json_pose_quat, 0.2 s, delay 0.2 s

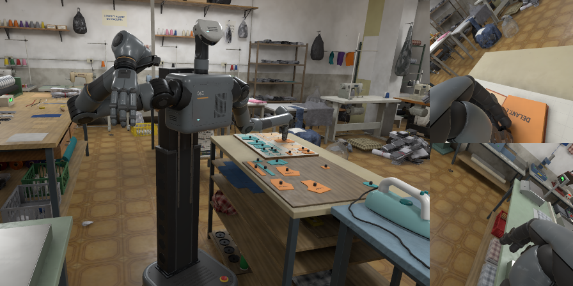R 331 -490 399, 0 0 -100, 82 -57 0, 96, tips 17 -13 122, 29 106 123, 6 107 125, -18 107 121. L -61 848 41, 3 3 -100, 51 -86 -1, 3, tips 17 -37 124, 24 -57 124, 6 -55 125, -14 -43 56. Base. Camera 1131 -904 583, -70 65 -28, 67 74 4
{"right": {"position": [0.331, -0.490, 0.399], "rotation": [0.001, -0.887, -0.463, -0.001], "gripper": 0.096, "thumb": [0.017, -0.013, 0.122], "index": [0.029, 0.106, 0.123], "middle": [0.006, 0.107, 0.125], "ring": [-0.018, 0.107, 0.121]}, "left": {"position": [-0.061, 0.848, 0.041], "rotation": [0.011, -0.964, -0.265, -0.016], "gripper": 0.003, "thumb": [0.017, -0.037, 0.124], "index": [0.024, -0.057, 0.124], "middle": [0.006, -0.055, 0.125], "ring": [-0.014, -0.043, 0.056]}, "base": [0.000, 0.000, 0.000]}

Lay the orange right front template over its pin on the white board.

{"left": {"position": [-0.061, 0.847, 0.035], "thumb": [0.017, -0.036, 0.124], "index": [0.024, -0.058, 0.125], "middle": [0.006, -0.055, 0.124], "ring": [-0.013, -0.043, 0.056]}}
